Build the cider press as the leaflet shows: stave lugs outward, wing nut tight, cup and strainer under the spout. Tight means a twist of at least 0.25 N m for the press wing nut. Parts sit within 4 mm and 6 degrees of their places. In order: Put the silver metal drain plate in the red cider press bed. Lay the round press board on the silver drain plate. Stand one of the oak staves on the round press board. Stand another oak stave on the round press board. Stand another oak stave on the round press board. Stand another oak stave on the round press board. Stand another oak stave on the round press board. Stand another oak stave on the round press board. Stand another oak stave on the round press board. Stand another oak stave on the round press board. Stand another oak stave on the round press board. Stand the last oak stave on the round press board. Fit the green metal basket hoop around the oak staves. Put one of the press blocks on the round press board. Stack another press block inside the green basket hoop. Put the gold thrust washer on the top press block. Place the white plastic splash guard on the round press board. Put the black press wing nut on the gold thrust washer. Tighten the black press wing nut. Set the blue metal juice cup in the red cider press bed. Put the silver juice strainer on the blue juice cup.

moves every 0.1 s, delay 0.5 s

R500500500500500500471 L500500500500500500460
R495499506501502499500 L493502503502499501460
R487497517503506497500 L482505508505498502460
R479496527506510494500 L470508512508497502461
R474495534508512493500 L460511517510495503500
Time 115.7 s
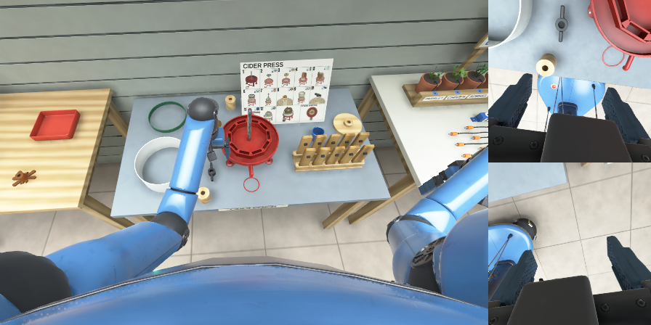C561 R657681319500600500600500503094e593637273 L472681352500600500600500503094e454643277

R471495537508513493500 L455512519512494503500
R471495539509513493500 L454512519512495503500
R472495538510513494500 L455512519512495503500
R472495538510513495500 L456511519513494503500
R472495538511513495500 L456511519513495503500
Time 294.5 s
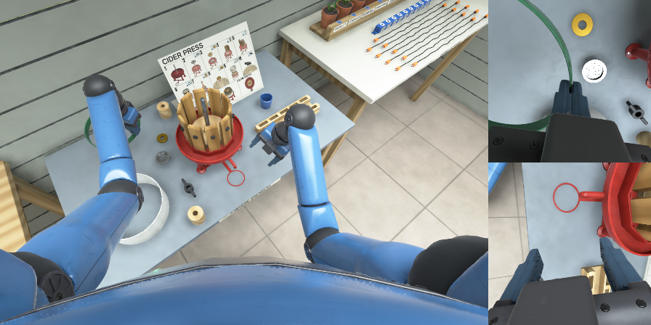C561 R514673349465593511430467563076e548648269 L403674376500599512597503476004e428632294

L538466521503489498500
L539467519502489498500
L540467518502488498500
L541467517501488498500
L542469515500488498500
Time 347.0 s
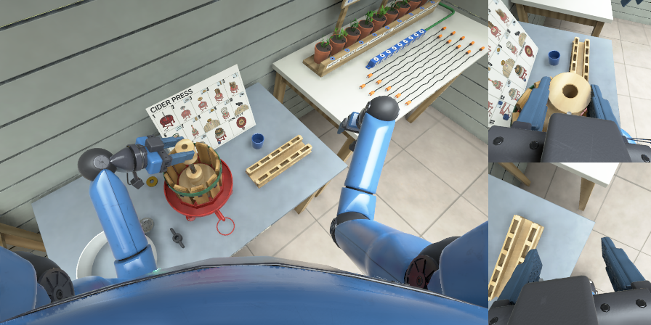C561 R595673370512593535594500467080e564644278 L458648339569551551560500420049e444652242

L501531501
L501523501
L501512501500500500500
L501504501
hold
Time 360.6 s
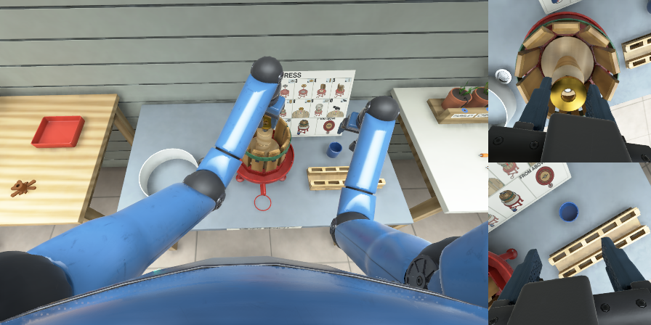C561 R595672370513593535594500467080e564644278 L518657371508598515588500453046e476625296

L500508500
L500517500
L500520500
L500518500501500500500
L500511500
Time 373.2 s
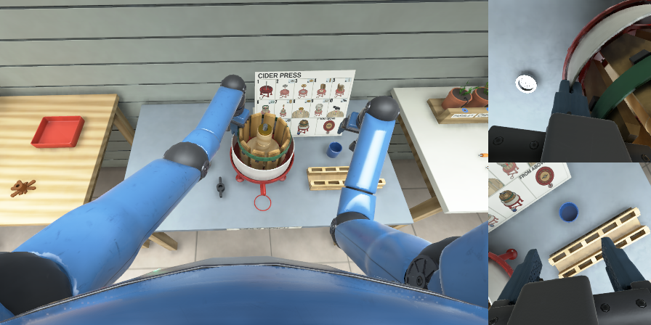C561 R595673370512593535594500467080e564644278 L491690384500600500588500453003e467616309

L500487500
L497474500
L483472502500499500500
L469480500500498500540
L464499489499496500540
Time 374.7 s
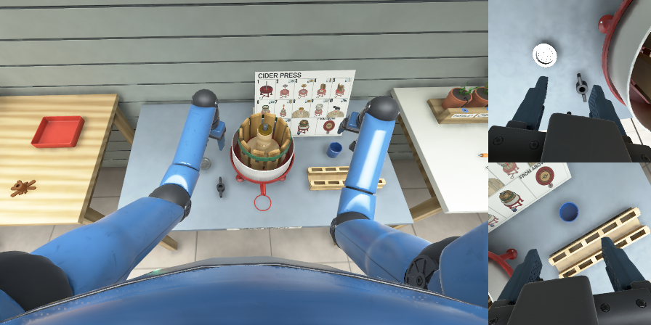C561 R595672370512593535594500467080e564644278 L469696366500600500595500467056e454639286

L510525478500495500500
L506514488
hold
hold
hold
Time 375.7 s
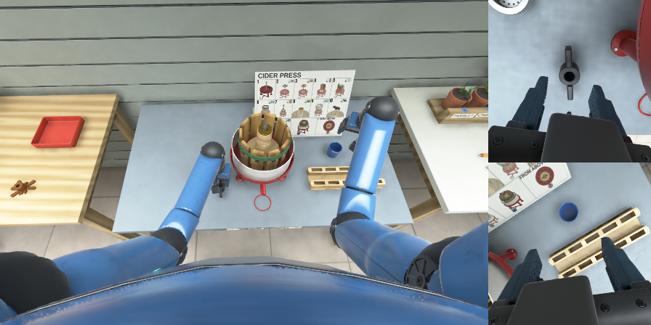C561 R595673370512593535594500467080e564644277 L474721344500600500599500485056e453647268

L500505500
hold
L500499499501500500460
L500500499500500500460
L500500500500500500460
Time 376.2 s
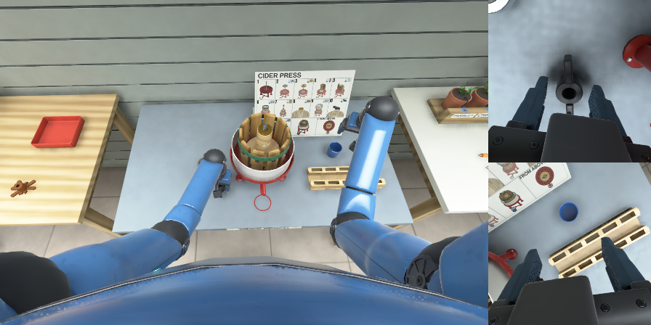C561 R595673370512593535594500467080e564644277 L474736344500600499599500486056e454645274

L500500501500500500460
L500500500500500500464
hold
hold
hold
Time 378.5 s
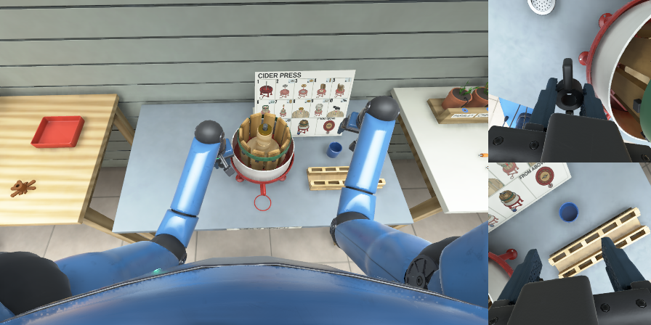C561 R595673370512593535594500467080e564644278 L481683349507598517591487539033e454647267

L538476522497483495500
L538482521496483496500
L533488517495483497500
L525492513494482498500
L519496510494482498500
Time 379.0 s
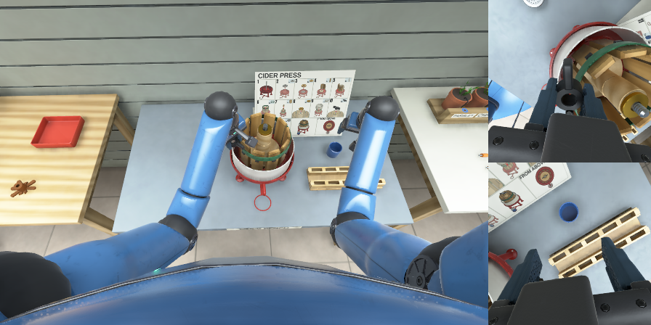C561 R595673370513593535594500467080e564644278 L494662358509597522571478567033e463640281

L514498507494483499500
L510500505494483500500
L508501503494482501500
L506502502494482501500
L504502501494483502500
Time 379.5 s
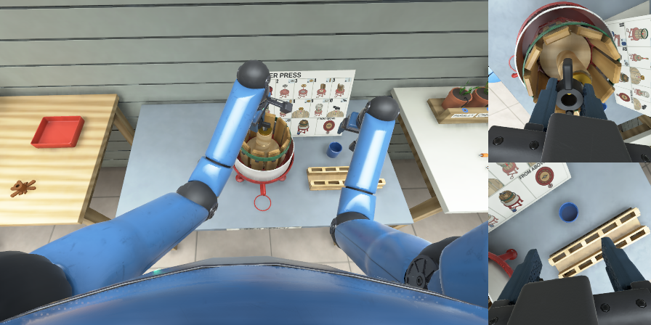C561 R595673370512593535594500467080e564644277 L512655367508599515543483589033e474628294

L502504500495485502500
L501506499497489502500
L500504499498494501500
hold
hold
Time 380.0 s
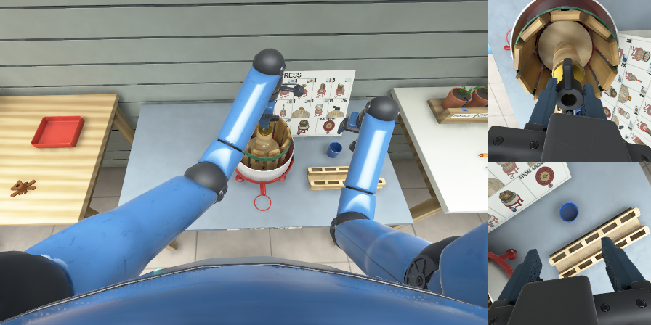C561 R595673370512593535594500467080e564644277 L517656370503600505511495599033e478620301

hold
L500502500
L500506500
L499507500
L499506500500503500500
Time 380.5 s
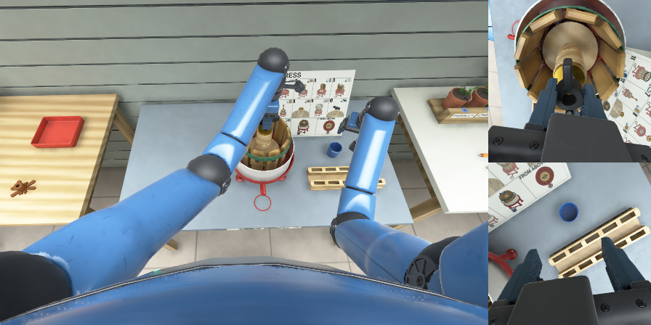C561 R595673370512593535594500467080e564644277 L517658370500600500497500600033e479618302

L500504500501521500500
L500502500501542500500
L500502500500551500500
L500502500500553500500
L500501500500554500500
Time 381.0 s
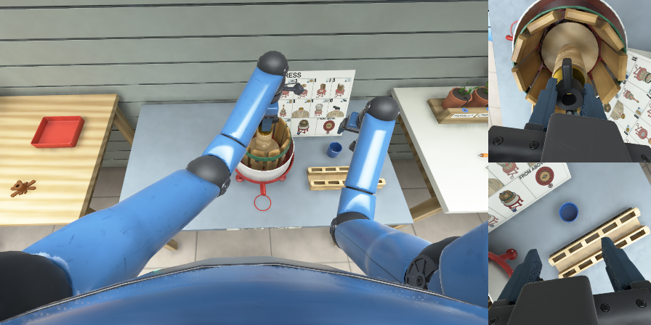C561 R595673370512593535594500467080e564644278 L517661370500600500499500600033e479619302

L500501500500554500500
L500501500501553500500
L500501500501552500500
L500501500500553500500
L500501499500549500500
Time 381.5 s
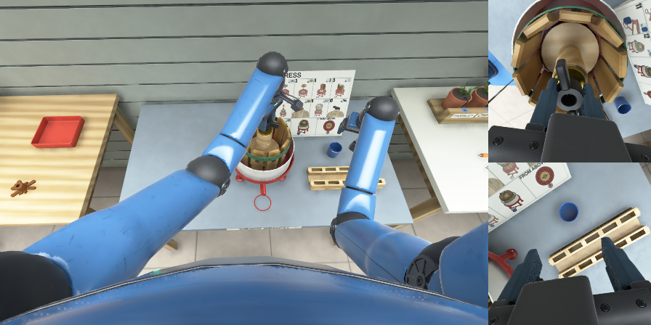C561 R595673370512593535594500467080e564644278 L517661370500600500578500563031e479618302

L500501500500531500500
hold
hold
hold
L500501500500500500540
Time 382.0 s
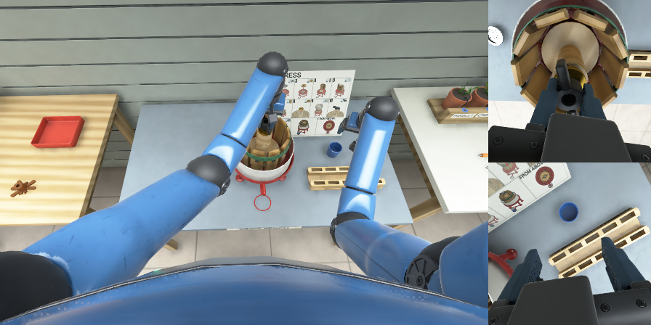C561 R595673370512593535594500467080e564644278 L517661370500600500598500478031e479618302

L500501500500500500540
L500501499500500500540
L500501500500499500540
L500500500500499500540
L500499500500500499529
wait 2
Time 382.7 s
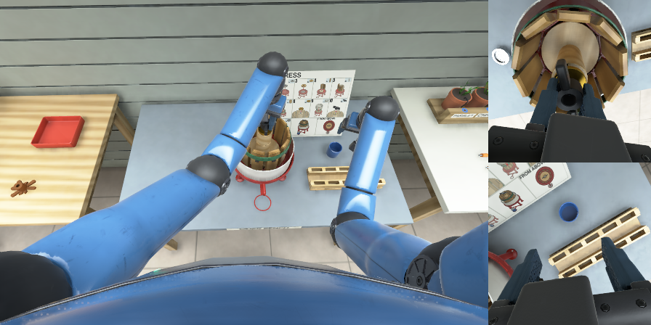C561 R595673370512593535594500467080e564644278 L517661370500600500592500461044e479619302

hold
hold
L509500505500497501500
L524500515500493501500
L534499519500489500500
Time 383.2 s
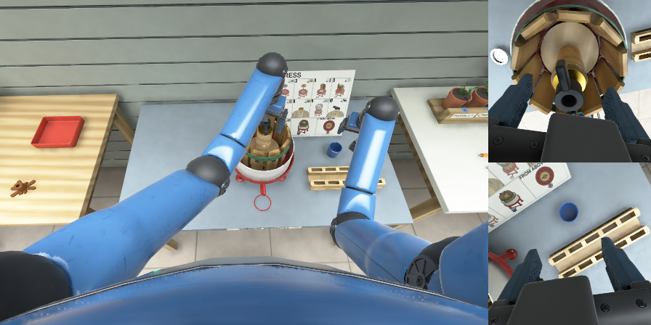C561 R595672370512593535594500467080e564644278 L517661370501600500592499461094e479619302

L536499515500488500500
L533499505501487500500
L529499492501487499500
L521499481501488499500
L512499473500488500500
L500500470500487500500
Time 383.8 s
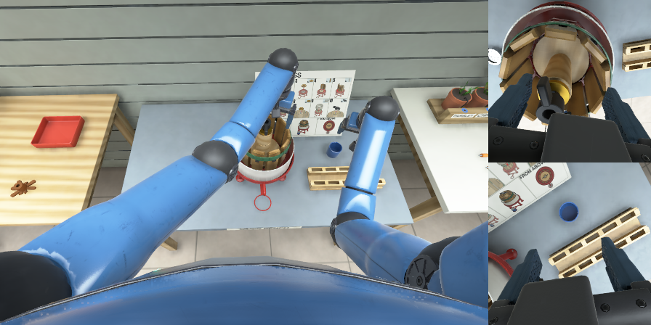C561 R595672370513593535594500467080e564644278 L528662376500600499596500472094e488602309

L489501472500487500500
L479501480500487500500
L472500492501487499500
L469500505502487498500
L469500518502488498500
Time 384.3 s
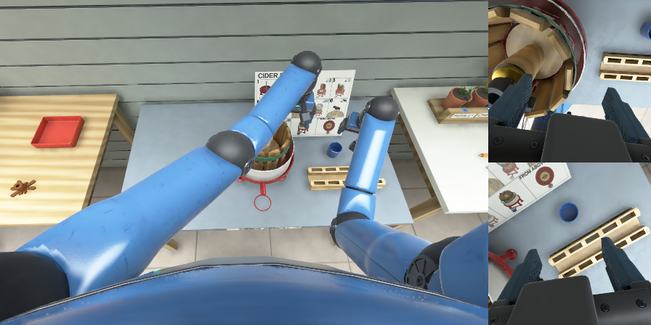C561 R595673370512593535594500467080e564644277 L539661368500600500600500496094e491608302

L474499529502488498500
L483499537502487498500
L493499540503487498500
L505498537503488498500
L516497530503488498500
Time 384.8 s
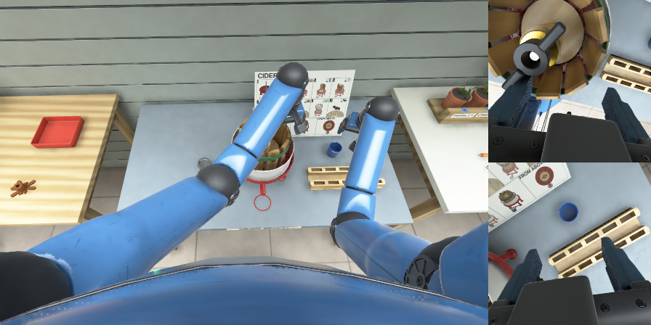C561 R595673370512593535594500467080e564644278 L528661363502600503598498518094e483621297

L524497519503487497500
L528498506502488498500
L528499493499488499500
L524500482498488500500
L516500474497487500500
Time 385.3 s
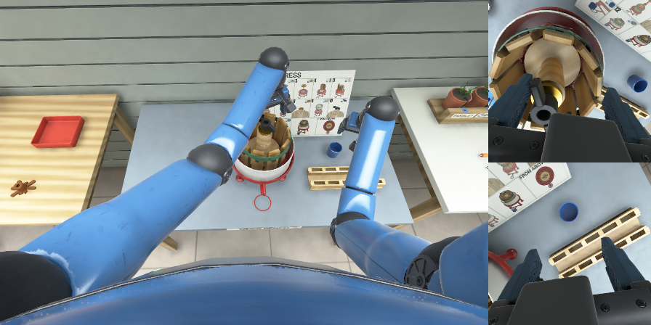C561 R595673370513593535594500467080e564644277 L522661383505600508590492543094e483607309

L504501471496487500500
L490502473497487501500
L479502479497488501500
L469502488496488501500
L463502500497487501500
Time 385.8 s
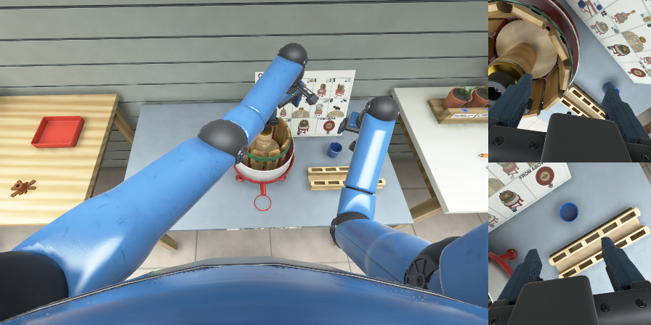C561 R595673370512593535594500467080e564644277 L535661381505600509577491563094e489602308

L461501512499487500500
L465499522501488498500
L474498530503488498500
L485498533503487498500
L499499531502487498500
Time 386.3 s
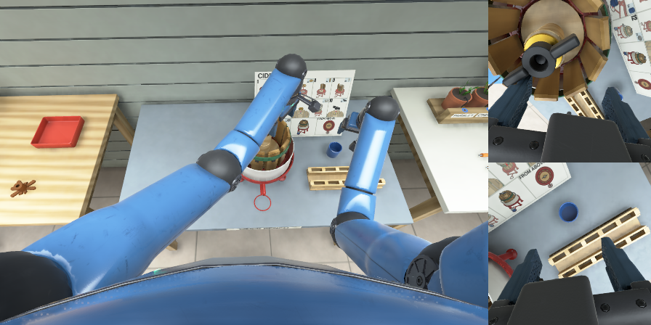C561 R595673370512593535594500467080e564644278 L526661371502600503560496580094e482616302

L511498526503488498500
L522498518503488497500
L528498507502488497500
L530498495501488498500
L526499485500487499500
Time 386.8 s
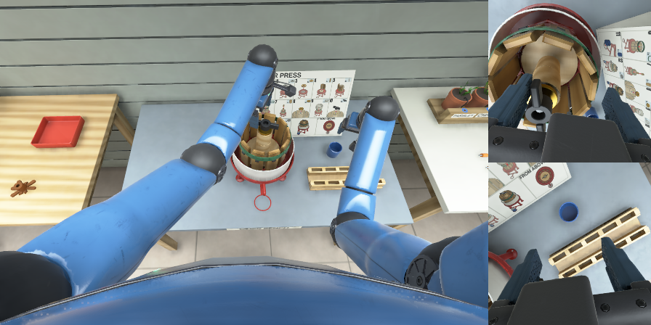C561 R595672370513593535594500467080e564644278 L513661385504600507538492592094e477609310

L516501476498487499500
L504502472497488500500
L490502471497488500500
L478502473497487500500
L466503480496487501500
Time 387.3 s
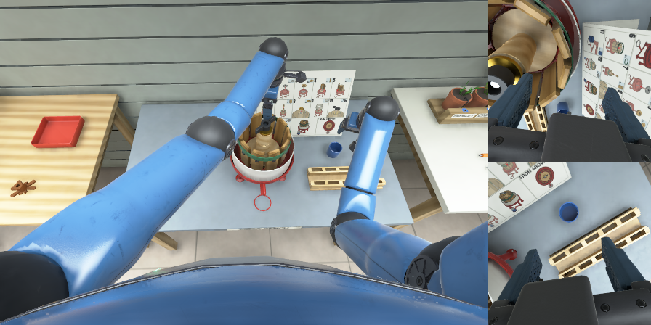C561 R595673370513593535594500467080e564644277 L525661389506599511516488598094e485600312

L460502489496488502500
L458502500496488502500
L463502511496487501500
L472502521497487501500
L485501526498488501500
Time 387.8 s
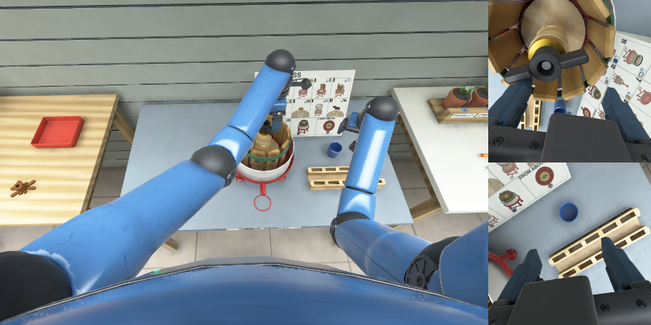C561 R595673370512593535594500467080e564644277 L522661376504600507491493599094e479618302

L499500529499488501500
L511499526500487500500
L521498519502487499500
L528498510503488499500
L529499499502488499500
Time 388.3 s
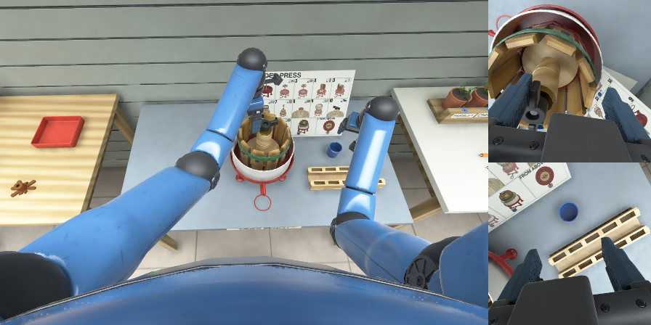C561 R595672370512593535594500467080e564644278 L503663380501600501468499595094e473615308

L525499487500487500500
L517500476499487501500
L506500469498488501500
L494501464499488500500
L482501465500488500500
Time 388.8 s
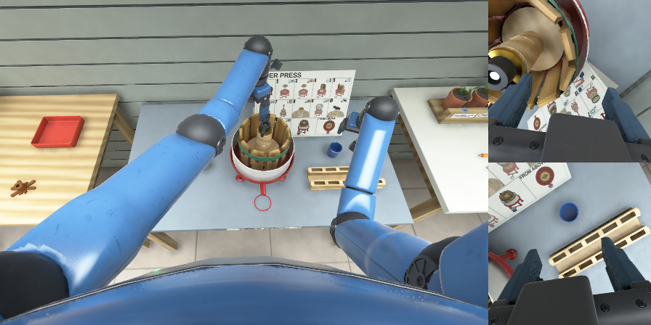C561 R595673370513593535594500467080e564644277 L512663390501600502447499585094e480598316

L472501468499488500500
L473501477499489500500
L493502490
L513503501499498501500
L523504505
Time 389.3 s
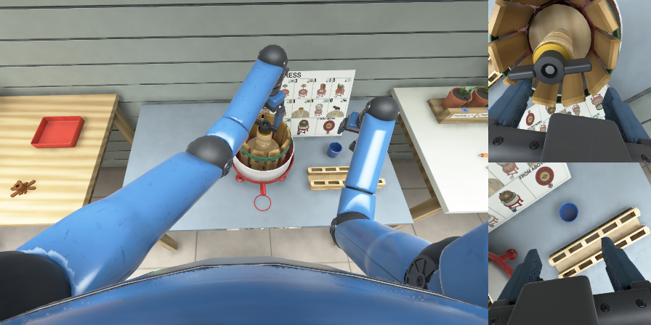C561 R595673370512593535594500467080e564644277 L516663376500600501428499569094e478617303

L522503505
L512501502
L502499500
hold
hold
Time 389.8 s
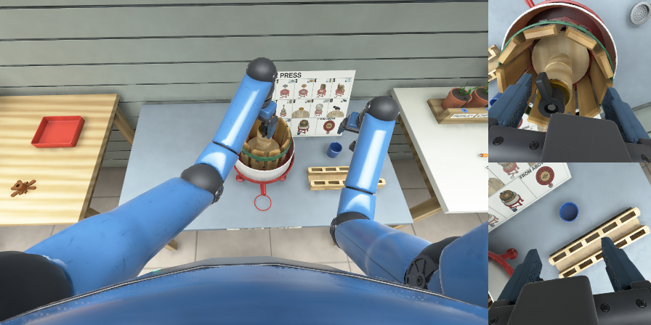C561 R595672370513593535594500467080e564644278 L513664369500600500419500559094e478621300

hold
hold
L501500501
hold
L500500500
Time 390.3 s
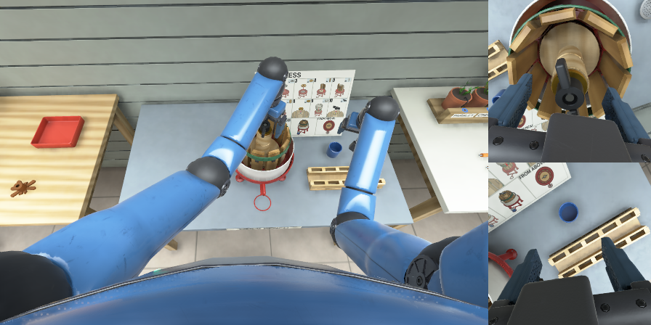C561 R595672370512593535594500467080e564644278 L517664370500600500420500559094e479619301

hold
hold
L500499500500500500460
L500499500500500500460
L500500500500500500460
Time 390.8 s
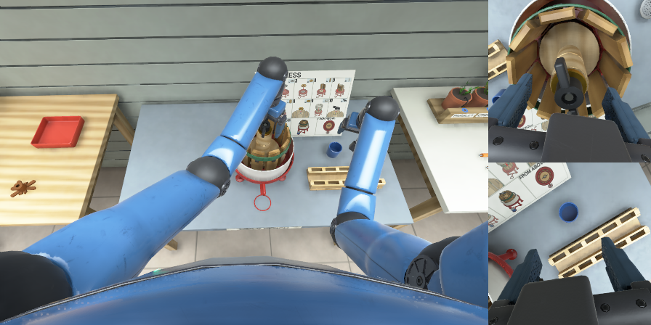C561 R595673370512593535594500467080e564644277 L517664370499600500420500559094e479619301

hold
L500500499500500500460
L500499500500500500460
L500499500500500500460
L500499500500500500460
L500500499500500500460
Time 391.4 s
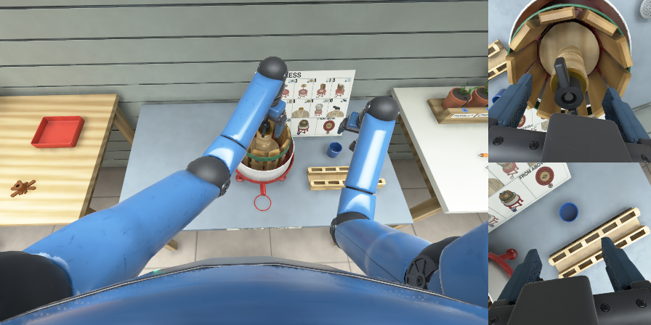C561 R595673370512593535594500467080e564644278 L517664370500600500420500559090e479619301

L500500500500500500463
L500500500500501500500
L500500500500514500500
L500500500500531500500
L500500500500541500500
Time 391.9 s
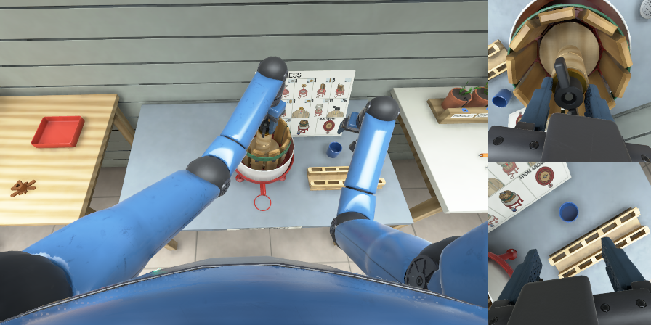C561 R595673370512593535594500467080e564644278 L517664370499600500420500559037e479619301

L499500500500544500500
L499500500500544500500
L499500500500543500500
L499499501500543500500
L499499501500543500500
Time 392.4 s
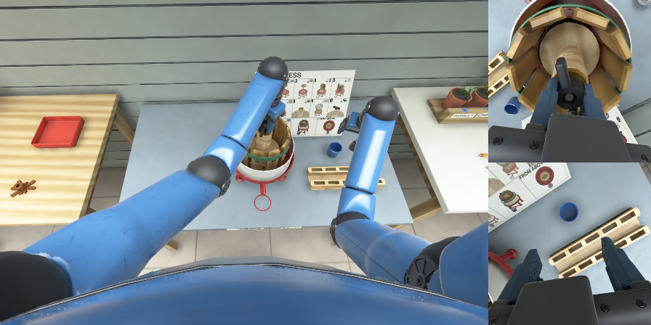C561 R595673370512593535594500467080e564644278 L517664370500600500442500581031e479619301

L499499501500531500500
L499499501500513500500
hold
hold
L499499501500502500515
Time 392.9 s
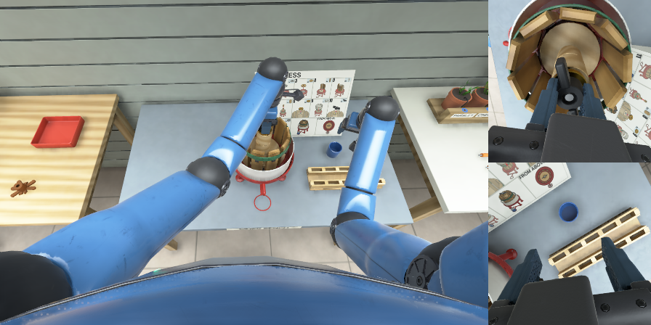C561 R595673370512593535594500467080e564644278 L517664370500600500512500599031e479619301

hold
hold
hold
hold
hold
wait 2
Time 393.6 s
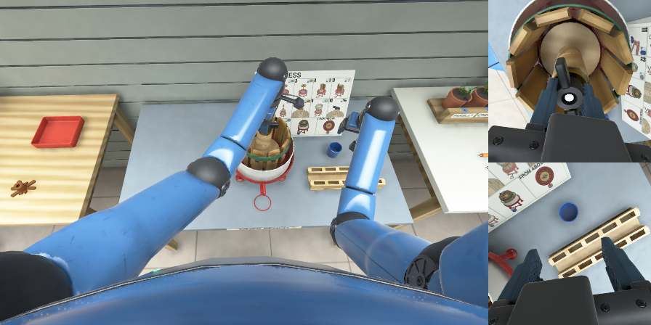C561 R595673370512593535594500467080e564644278 L517664370500600500539500592036e479619301

hold
R502504507 L499486500
R505509515 L496473501501501500504
R508514522500499500500 L480475503505505500500
R510516525 L462486504509510501500
R508514523500499500500 L452493504512513502500
R505510517 L449495504513514503500
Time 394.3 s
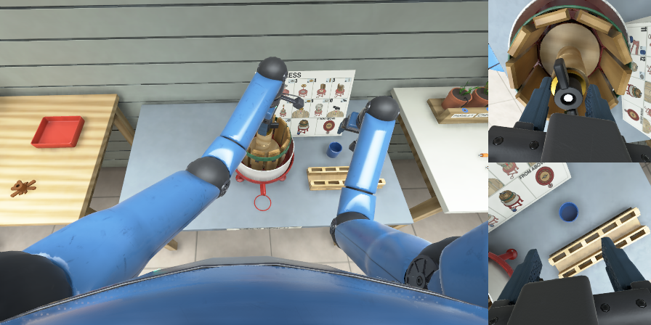C561 R595673370512593535594500467080e564644278 L517664370500600500539500592046e479619301

R502504509 L450496503512514504500
L451495502512514504500
L452494498511514505500
R501500499 L453492493511513507500
L454490488510513508500
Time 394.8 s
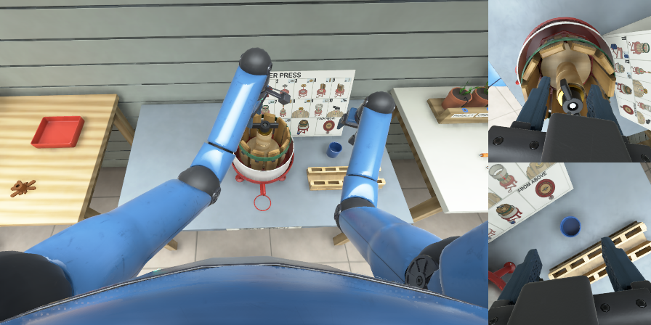C561 R599681382512593535595500468080e567639287 L501654372500599516554487583050e469629295

L454489483508514509500
L453487481506514510500
L452486481506514510500
L451486482506513510500
L451487482505513510500
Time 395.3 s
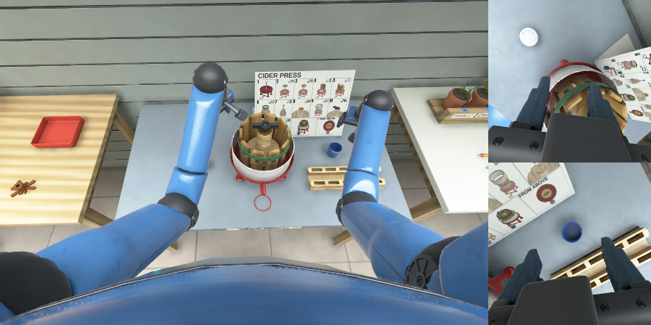C561 R600681384512593535595500468080e568639288 L474650371498593537575477562050e456640283

L451486482504513511500
L452486483504512511500
L458488486504510509500
L466490489503508507500
L480494494502505505500
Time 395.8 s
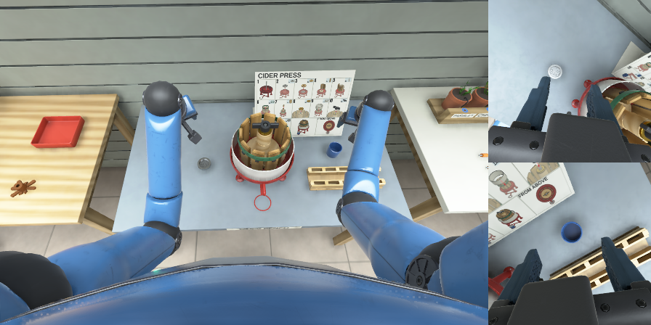C561 R600681384512593535595500468080e568639288 L448643361493586550592486537050e447646271

R500500500
hold
L501500500
hold
R500503500e500504499 L500503499e500504500
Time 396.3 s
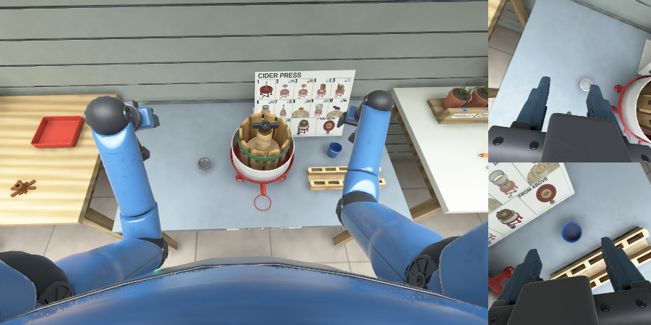C561 R600681384512593535595500468080e568639288 L426636353490581558598499518050e441648266

R499510499e500511499 L500510499e500510501
R500517500500499500500e500518499 L500517500e500517500
R500523500e500521499 L500523501e500521498
R500526500e500522499 L500526501e501522496
R500525500e499521499 L500525500e501522497
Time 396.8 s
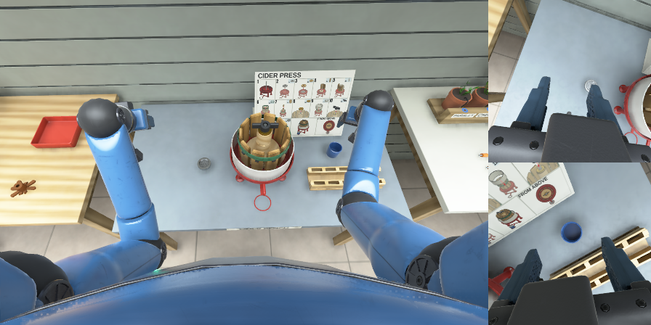C561 R600681384512593535595500468080e568639288 L425637353490581558599500517050e440648265

R500520500e500521500 L500521499e500521500
R500519500e500521500 L500520499e500521500
R500519500e500521500 L500519500e500520501
R500520500e500521500 L500519500e500520501
R500520500e500521499 L500520500e500520501
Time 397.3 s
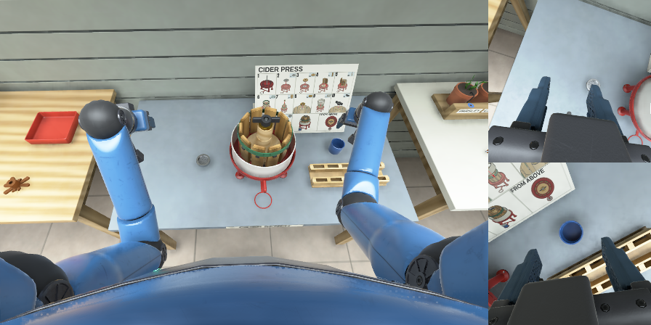C561 R600683383511593535595500469080e568640288 L425638353490581558599500517050e441649264

R500520500e500521499 L500520500e500521500
R500517500e500521500 L500518500e500520502
R500512500e500519500 L500512499e499518505
L500505499
R500501500 L500501500
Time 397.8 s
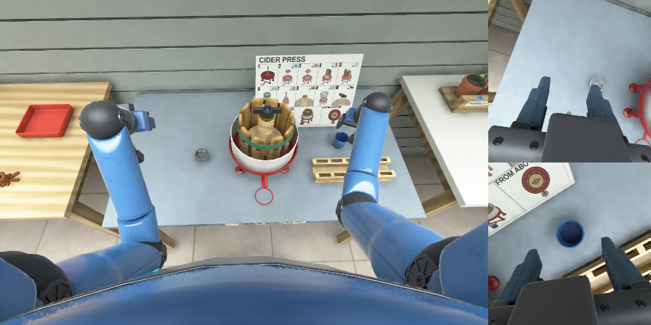C561 R600683384512593535595500469080e568640288 L425638353490581558599500517050e441649264

hold
hold
hold
R501509502
R502519506
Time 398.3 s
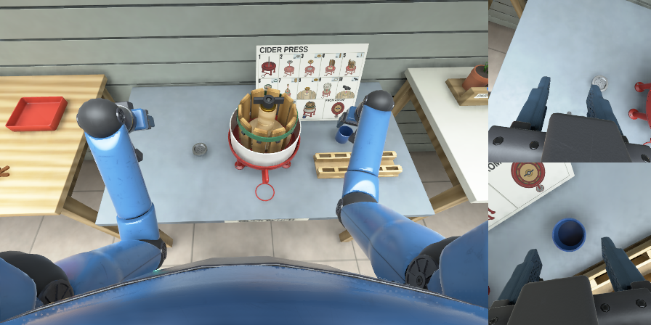C561 R600681384512593536595500469080e568639288 L425636353490581558599500517050e441648266

R503526510
R503530511
R502527510
R502521507
R501511504
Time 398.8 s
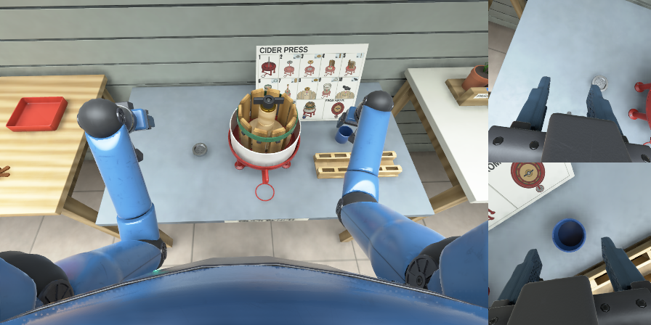C561 R600684384512593535595500469080e568638289 L425637353490581558599500517050e441648266

hold
R500499500
R500499500501500500460
R500500500501500500460
R500500500500500500460
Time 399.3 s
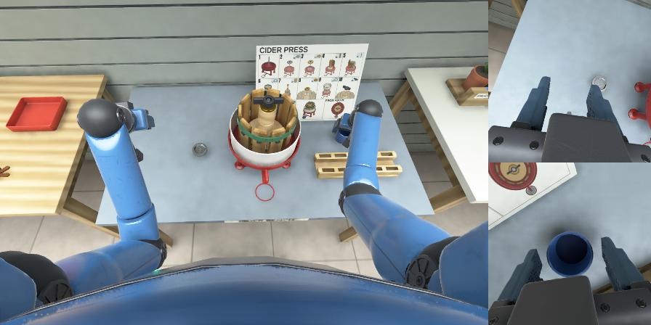C561 R602698389512593535595500469080e569635293 L425637353490581558599500517050e441648265

hold
R500500500500500500460
R500500499500500500460
R500500499500500500490
R500500500500500500490
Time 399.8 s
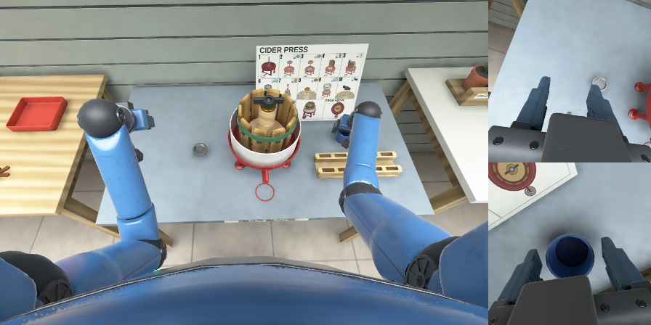C561 R602698390512593536595500469080e569635293 L425637353490581558599500517050e441648266

R500500500500500500490
hold
hold
hold
hold
